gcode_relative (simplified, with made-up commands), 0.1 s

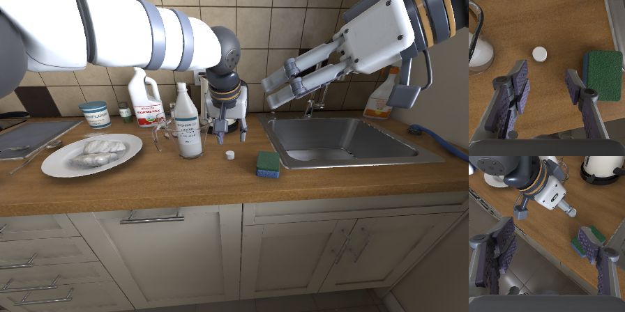R 398 -121 254, 56 60 -57, 65 -75 -14, 80. L 545 -33 107, 46 -10 -88, -21 -98 0, 48. Camera 95 -7 320, 85 -6 -53, -7 -100 0

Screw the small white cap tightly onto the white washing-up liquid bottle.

T1 G91 G1 X7.2 Y-2.5 Z-4.5 A1.2 B-2.8 C2.0 S80.0
T2 G91 G1 X7.3 Y3.3 Z-11.3
